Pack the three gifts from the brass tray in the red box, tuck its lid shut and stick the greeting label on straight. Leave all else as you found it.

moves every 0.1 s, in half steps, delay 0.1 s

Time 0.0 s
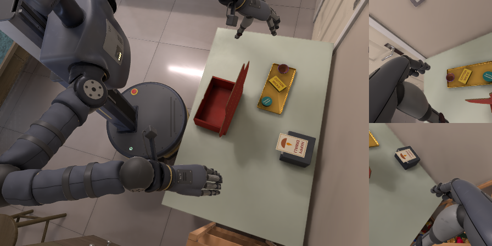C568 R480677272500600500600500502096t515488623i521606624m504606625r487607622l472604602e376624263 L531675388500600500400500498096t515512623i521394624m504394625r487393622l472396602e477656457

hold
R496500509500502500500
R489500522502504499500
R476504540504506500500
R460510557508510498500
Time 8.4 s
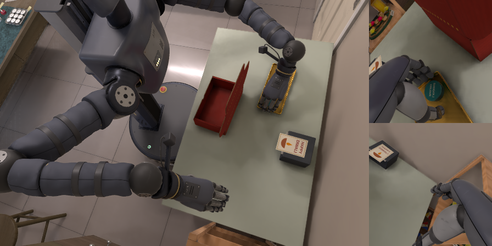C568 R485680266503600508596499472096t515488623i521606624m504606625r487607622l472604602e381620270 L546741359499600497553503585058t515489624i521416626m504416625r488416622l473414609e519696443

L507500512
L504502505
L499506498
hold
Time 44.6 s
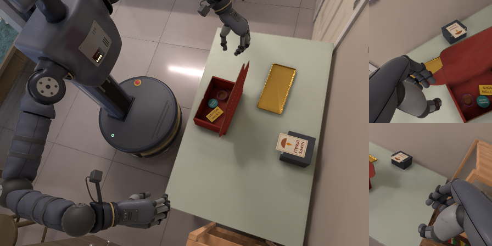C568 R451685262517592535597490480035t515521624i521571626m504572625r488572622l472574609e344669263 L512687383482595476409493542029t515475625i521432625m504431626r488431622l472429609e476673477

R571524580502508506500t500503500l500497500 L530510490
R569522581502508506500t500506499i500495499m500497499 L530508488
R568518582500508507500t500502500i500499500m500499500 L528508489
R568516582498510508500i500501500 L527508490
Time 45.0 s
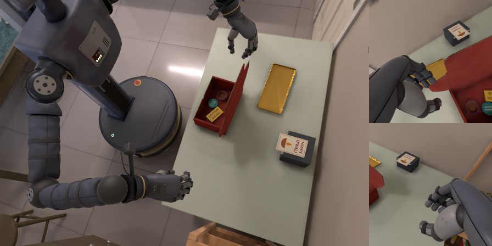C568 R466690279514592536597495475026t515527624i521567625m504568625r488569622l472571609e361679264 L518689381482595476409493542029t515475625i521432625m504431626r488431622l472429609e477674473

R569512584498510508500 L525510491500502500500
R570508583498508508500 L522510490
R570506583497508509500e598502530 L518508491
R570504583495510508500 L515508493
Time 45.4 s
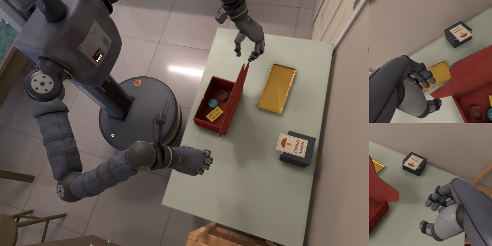C568 R483693299509594533595503468028t515525624i521568626m504568625r488569622l472571609e387684270 L524692378481595476410493543029t515475625i521432625m504431626r488431622l472429609e479675468

R568502580495510508500 L511506498
R563502576495508508500 L508506497
R549500557496506505500 L505504497
R530500535498504504500 L503504498
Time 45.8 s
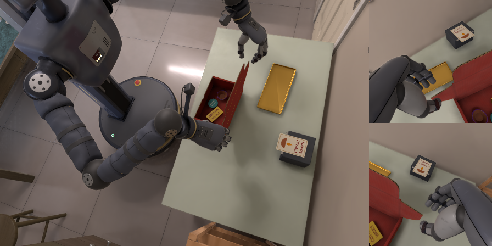C568 R497693315506595530592506462028t515525624i521568626m504568625r488569622l472571609e405682279 L526693378481595476410493542029t515475625i521432625m504431626r488431622l472429609e479675467

R513500516
hold
hold
R500508500 L498506497
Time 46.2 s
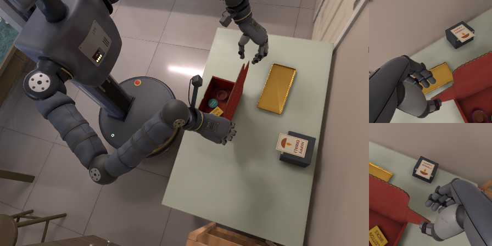C568 R498693317505595530592507461028t515525624i521568626m504568625r488569622l472571609e408682281 L526693378481595476410493542029t515475625i521432625m504431626r488431622l472429609e479675467

R502516503 L497516495
R503526505 L495524492502500499500
R504530507 L495530492
R503532508501500497500 L495532492
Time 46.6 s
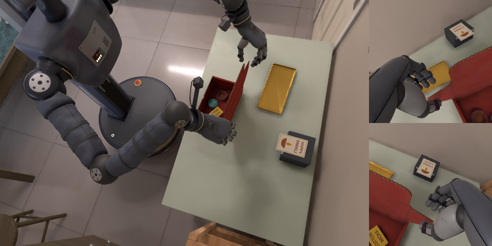C568 R499697317505595530592507461028t515525624i521568626m504568625r488569622l472571609e407684281 L525697376482596477410493542029t515475625i521432625m504431626r488431622l472429609e479677467

R503528508 L495530492
R503524508 L497524492
R502518506 L498518494
R500512504 L499510498
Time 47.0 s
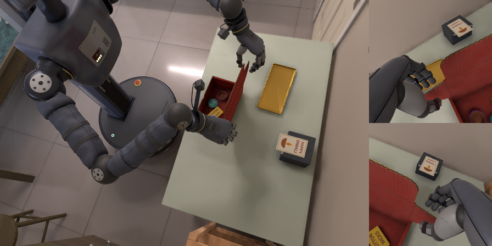C568 R500703319506595530592506461028t515525624i521568626m504568625r488569622l472571609e406688282 L524703374482596477410493542029t515475625i521432625m504431626r488431622l472429609e478680466

hold
hold
Rt500504500i500495500m500496500r500495500l500496500 Lt500495500i500504500m500505500r500504500l500504500
Rt500505500m500495500l500495500 Lt500494500m500506500r500505500l500505500
Rt500505500i500494500m500495500r500494500l500495500 Lt500494500i500504500m500506500r500505500l500505500
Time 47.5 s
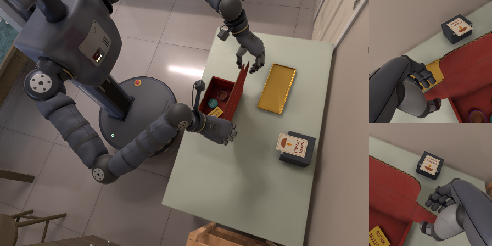C568 R500704319506595530592506461026t515526624i521567626m504567625r488567622l472570609e406688282 L524704374482596477410493542027t515474625i521433625m504432626r488432622l472430609e478681466

Rt500504500i500494500m500495500r500494500l500494500 Lt500495500i500505500m500506500r500505500l500505500
Rt500504500i500494500m500495500r500494500l500494500 Lt500495500m500506500r500505500l500505500
Rt500504500i500494500m500495500r500494500l500494500 Lt500495500i500505500m500506500r500505500l500505500
Rt500505500i500494500m500494500r500494500l500494500 Lt500495500i500505500m500506500r500505500l500505500
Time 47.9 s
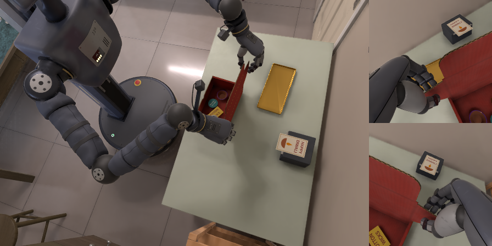C568 R500704319506595530592506461013t515532624i521559626m504560626r488559622l472562609e406688282 L524704374482596477410493542012t515467625i521439625m504441626r488439622l472437609e478681466

Rt500505500i500494500m500494500r500494500l501494500 Lt500495500i500505500m500506500r500505500l500505500
Rt500505500i500494500m500494500r500495500l501494500 Lt500495500i500505500m500505499r500505500l501505500
Rt500505500m500495500 Li500505500m500501499r500505500l501506500
Rt500504499i500496499m500499499r500494499l500494500 Lt500497499i500503500m500502499r500506500l500506500
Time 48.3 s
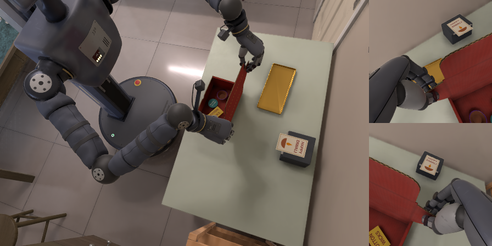C568 R500704319506595530592506461001t515537625i521553626m504553626r487552622l473554610e406688282 L524704375482596477410493542001t515462625i521445626m504447626r488446622l472444609e478681466

R500500500t501511496i499493497m500498498 Lt501490496i499503498m500504498r500506500l500505500
Rt502519492i499490495m500496497r501497499 Lt502482493i499506496m501506497r500503499
Rt502521491i499489495r501497499 Lt502477491i499508496m501507497r500504498
Ri499488495m500495498 Li500509496
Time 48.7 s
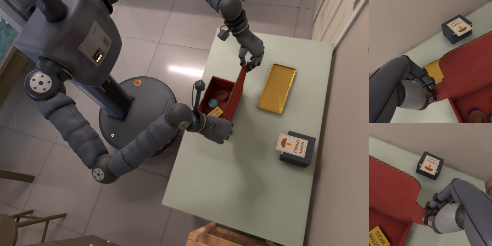C568 R500704319506595530592506461000t515539624i521552626m504552625r487550622l472549610e406688282 L524704374482596477410493542000t515460625i521447625m504448625r487450623l472449609e478681466

R497498502502510503500r500497498 L498498501499490503500e501492502
R495498503504520507500i498487495m501495498r501496498 L494498502500480507500t501480492
R493500504505528508500 L492500503501472509500r501504498
R492500505505534508500 L491500501502466511500
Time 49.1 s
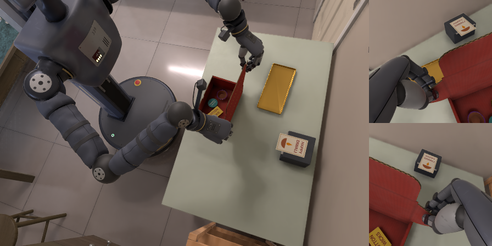C568 R499704319506595531589509455000t515539624i521552626m504551625r487550622l472549610e407688283 L524704375481595476407491536000t516460624i522447625m504448626r487450622l472450609e478680466

R492500505507536510500 L489500502503464512500
R492500505508536509500 L489500502503464512500
R493500507508536509500e517494511 L490500499501466513500
R493500507511536510500i501490496m500496498r500496498 L490500499499466513500
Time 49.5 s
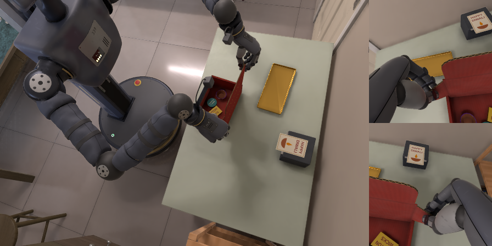C568 R498704320508594534574517435000t515538624i519550625m504551625r488550622l472549610e410688285 L522704375480594472402483511000t515460625i522447624m504448626r487450622l472450609e479679464

R494500509511536510500 L490500499499464513500
R494500509512536507500 L489500498497464514500
R495500510510536505500 L489500498497464514500
R496500512510536505500 L486500497496464512500
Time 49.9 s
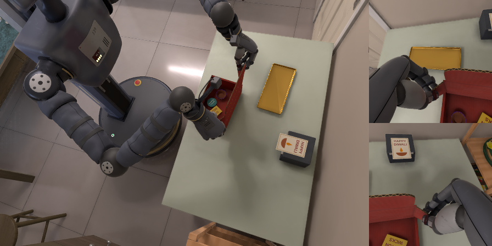C568 R496704322512592538553526419000t515538624i521551625m504551625r487550622l472549610e413688288 L520704375480592466405474486000t515460625i522447624m504448626r487450622l472450609e479679460

R495500515510536505500e514494510 L484500494497464509500e502498484
R495500518511536502500e512484504 L485500491495464508500
R497500521507536500500e513482506 L484500486497464507500
R499500524504536500500e518492517 L482502483498466504500
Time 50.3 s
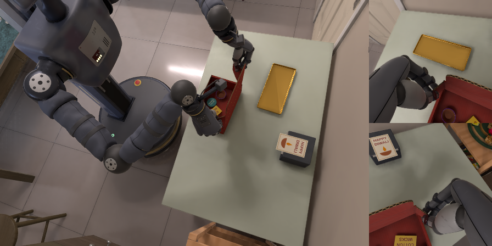C568 R495704324520589540529533410000t515538624i521551626m504551625r487549621l472549610e416687290 L518704374484590459414467461000t516460625i522446625m504448626r487451621l472450609e480680457

R500502529501532494500e519502521 L478502481494470499500
R496506534498524489500t502521492i498487495r501499500e512512518 L471506481492476491500
R487510535493514478500 L464512485488488482500
R481516534490504470500 L460518490483498473500
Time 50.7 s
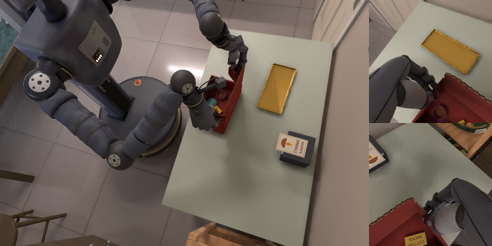C568 R495704328533589533508532406000t516539624i521554627m504552625r488547621l472549610e418686292 L515704372497589454425468442000t517460625i522443625m504447626r488453620l472450609e479681453

R476524530488498467500t499519492r500499499 L459524496482502469500t498481492i499512496
R474528526487496465500 L460528497482506469500
R476532525487496465500 L462532496482508469500
R477534524488494467500 L465534497482508469500t496482492
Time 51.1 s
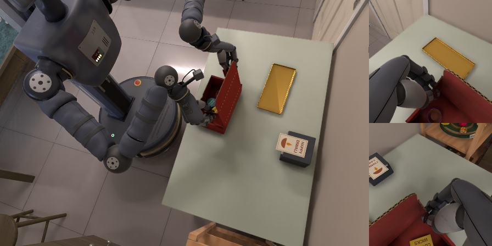C568 R489706332557580521511517402000t517540624i519556627m504552625r488546620l472549610e411694289 L508706374523580445420482442000t518459624i521442626m504446626r488454620l472450609e475690463

R479538523488494467500t497518493 L466538496483508470500t499480491i499514495e478534536
R483540521488494467500t500519492 L469540496483508470500e477532534
R484542520488494467500 L471542495482508469500e473536532
R486544519488494467500 L473542496484508468500
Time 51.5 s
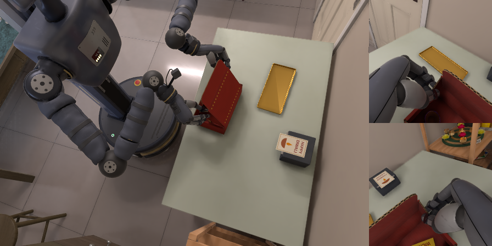C568 R484711334573567513514505401000t517540624i519556627m504552625r488546620l472549610e406699288 L503711376539568437418495443000t518458624i521442626m504446626r488454620l472450609e472694469

R485544517487494468500e458550508 L476542496485508469500
R485544514487494468500e452558514 L479542497485508469500
R490540511490494473500e452552514 L482538498486508475500e467540519
R494532509491494479500t500515494i501487495m500496498e458542513 L486530497490506480500t500485494i499510497m500506497e465540516
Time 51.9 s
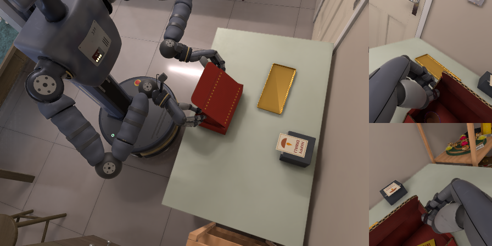C568 R480717335588548507513491401000t517540624i519556627m504552625r488546620l472549610e397709289 L500717378553548431418510444000t518458624i521442626m504446626r488454620l472450609e466702475

R496522505t500505499i500496499m500499500e468528509 L492520498495506489500t500495498i500503499m500502499e475524514
R498512501499496498500t500499500i499501500m500501500r500501500l500501500e479516504 L497512499t500501500i500499500m500499500r500499500l500499500
Rt500498500i499502500m500503500r500503500l500503500e488506500 Lt500502500i500497500m500498500r500497500l500497500
Rt500497500i499503500m500504500r500504500l500504500 Lt500503500i500496500m500496500r500496500l500496500
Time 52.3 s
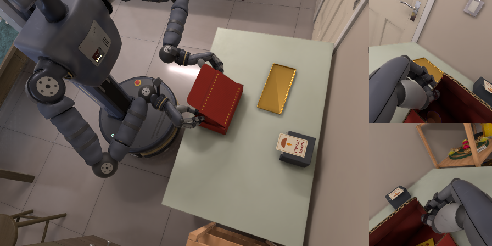C568 R479721336592539507513485402002t518538625i520557627m504552625r488546620l472549610e390715291 L498720379557539428418515444002t518460625i521442626m504445626r488453620l472450609e461707478

R502504499t500496500i499504500m500505500r500505500l500505500 Lt500504500i500496500m500495500r500495500l500495500
Rt499491500i500511499m500510500r500513501l500515500 Lt499509500i500492500m500490499r500487501l500489500
Rt498494500i501507498r500513501l500513500 Lt498508500i500493499m500493499r500487501l500491500
Ri502503498r500511501l500508500 Lm500496499r500490501l500493500
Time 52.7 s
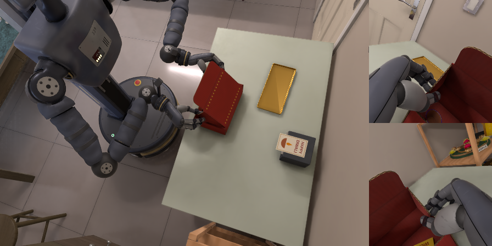C568 R479721336592539507514485402017t517531625i519566627m504561625r488557621l472561610e390715291 L498721379556540427418515445017t518467624i521433626m504437626r488443621l472440609e461707478

Ri501498499l500504500 Lt498502500i500501500r500495501l500495500
R498500497t499493500i501504500m500507500r500509501l500508500 L498496508t499508500i500496500m500493500r500491500l500490500
R494498494t499485500i500513500m500515500r500512501l500513500e486506497 L498488523503502501500t499516500i500487500m500485500r500488500l499482500
R488498493498496501500t499478500i500521500m500518500r500518501l499522499e477508494 L506474534508506502500t499517500m500485500r500484500l500485500
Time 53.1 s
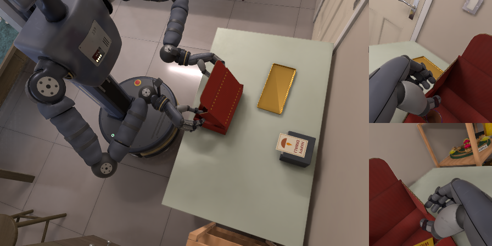C568 R479721335592539507514485402023t516528625i521567625m504566625r488566621l472568610e389715290 L498721379555540427417515446025t516472624i521431625m504433625r488434622l472433609e461707479

R487498492499492506500t500482500i500517500m500517500r500514500l501515500e472502487 L519456540516512502500m500490500r500488500l501491499
R491500494498488508500r500512499e476492482 L533446536522516505500l501496500
R496502500499484510500l501502500 L542440528528518506500
R497504507500482512500l500502499 L546438516530520507500
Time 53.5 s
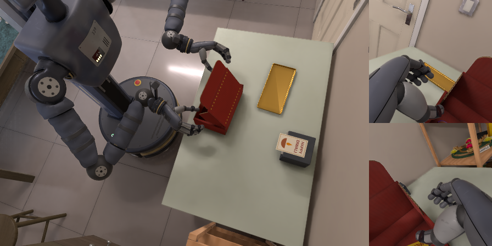C568 R477721334589544513522485404067t515506625i521588626m504588625r488586622l473588609e384714287 L503712388547551428412519456056t515488625i521418625m504418625r488418621l473416609e463692491

R498504508500480512500 L547442506530522507500
R495502508500480512500 L547444496530522507500
R491500504501480513500 L546446487530522507500e525440491
R490500499501480513500 L543452474530522507500e531444475
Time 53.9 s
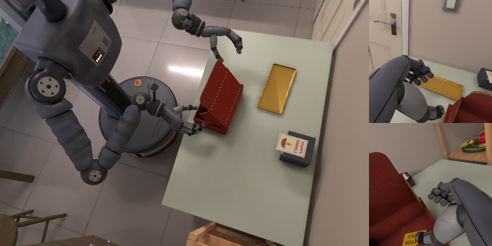C568 R476722336583550524535488407068t515505625i521588626m504588625r488588621l473587610e382711283 L511701389535567434406523473056t515489624i521418625m504418625r488417621l473416610e466682494

R491498497500480512500 L539456461529522505500
R492498495502478511500 L533460448531520504500
R497498492502478511500 L525464439532520505500
R502500489503480512500 L514468429532522505500
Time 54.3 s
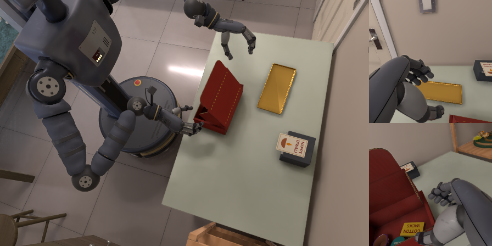C568 R474722336573557537550492414068t515505625i521588626m504588625r488588621l473587610e378705277 L519692381523581446403523493056t515489624i521418625m504418625r488417621l473416610e473671485

R508500487503480512500e490456473 L501472421531522504500
R515498483502480511500 L486476419531520504500
R522500479502480511500e494476487 L469480420531520504500e519456404
R527500480502480511500e502462482 L454482422531520504500e511454407
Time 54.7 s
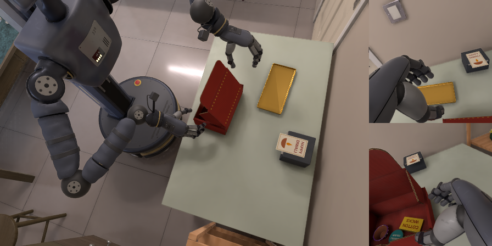C568 R475722334562562548563499422068t515505625i521588626m504588625r488588621l473587610e375696271 L519686366512593464403518514056t515489624i521418625m504418625r488417621l473416610e481662465

R532500479502478511500e512454482 L440484429531520504500e508458409
R536500479502480511500 L428486437531520504500e498462413
R538504485502484511500 L424490445528518503500e493462419
R531504492500488507500 L436492456524514504500e490470430
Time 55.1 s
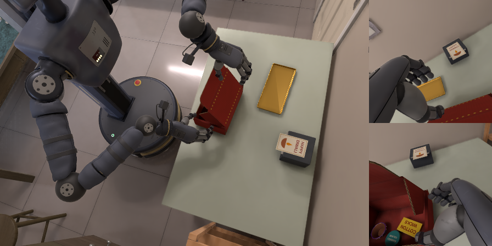C568 R481723330548566558574506433068t515505625i521588626m504588625r488588621l473587610e377689268 L507683351505599486406509532056t515489624i521418625m504418625r488417621l473416610e482653446

R520504501500492504500 L459500470518510502500
R510502505 L479504483510506501500
hold
hold
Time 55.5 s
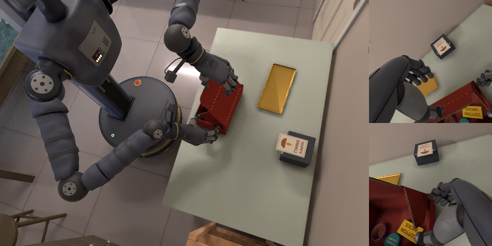C568 R486724330542567562578509438068t515505625i521588626m504588625r488588621l473587610e381687269 L497683344503600500409503541056t515489624i521418625m504418625r488417621l473416610e480649434

R500500500
hold
R499506503 L502506499
R501516509500498500500 L504514500498500501500
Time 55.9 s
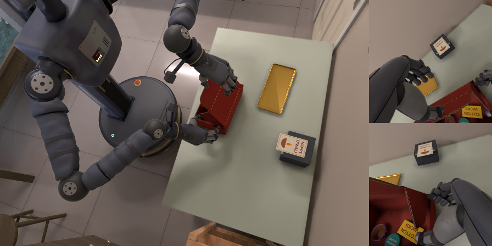C568 R486724330542567561577509437068t515505625i521588626m504588625r488588621l473587610e381687269 L497683344503600500409503541056t515489624i521418625m504418625r488417621l473416610e480649434

R502520511 L506520498
R502520506 L508522497499500503500
R499514503 L498524501
L479526509499500498500
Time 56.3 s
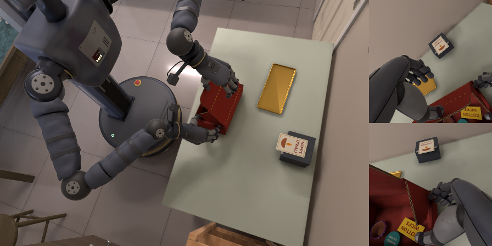C568 R487727331542567562578508438068t515505625i521588625m504588625r488588621l473587610e382689270 L498686343502600499409502540056t515489624i521418625m504418625r488417621l473416610e480651434

L469528515
L466530517499500498500
R500508500500500504500i498500500 L465532516499500498500
L465530516498500497500t500501500
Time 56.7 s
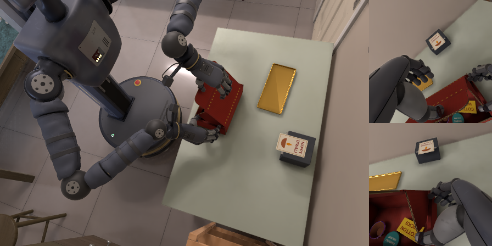C568 R486727331543567561578507438068t515505625i522588625m504588625r488588621l473587610e381689270 L492692346503600498409504540055t515488624i521418625m504418625r488417621l473416610e481655437

Ri497500500 L469528515
L478528510e500504504
L485528507502500499500t500506500e500506500
R501508502t505503500i498498500m500499500 L489532505t500507500e501516502
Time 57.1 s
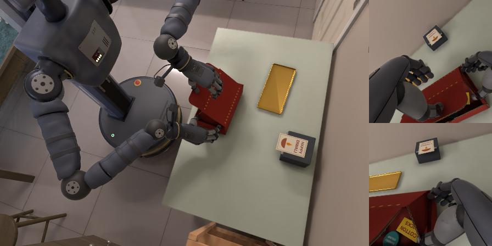C568 R486727331542567561578507438070t510504624i523589625m504588625r488588621l473587610e381689270 L485698349505600497409506540051t515484624i521418625m504418625r488417621l473416610e482658439

Rt506509501i498495500m501497500 L492538503499500498500t500508500e501518502
Rt506517500i498491500m501496499 L497538502t500507500
Rt505516500i498491500 L503538501
Rt505509500i498494500m500499500 L508536497501500497500
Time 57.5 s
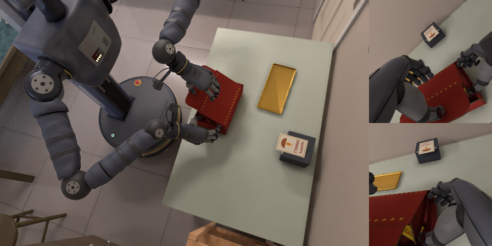C568 R486727331543567561578507438063t511509624i523588625m504586625r488588621l473587610e381689270 L484704350506600497409507540058t515490624i521418625m504418625r488417621l473416610e482660439

Rt503499500i498497500m500501501 L506518498
Rt503495500i498498500 L502492499t501499501
R497504502t503493500i498499500m500502500 L502472499
R497500502t502493500i498500500 L503464498t501499501
